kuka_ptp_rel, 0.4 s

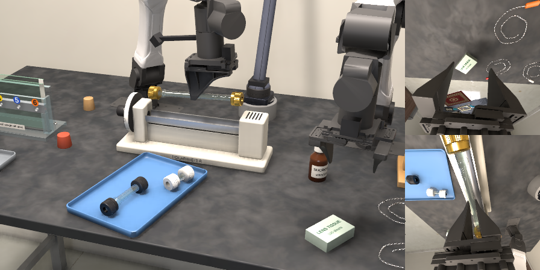R joints 53 13 83 81 88 -39, 264 -68 150, 0 7 -100, -100 -3 0, 13. L joints 1 22 76 78 90 -2, 400 297 126, 5 -1 -100, 5 100 -1, 75. Camera 1298 378 604, -83 -34 -44, -38 92 0

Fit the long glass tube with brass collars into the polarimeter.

R: PTP_REL {A1 0.67, A2 -0.73, A3 1.04, A4 -0.59, A5 -0.25, A6 -2.36}
R: GRIP(9.3)
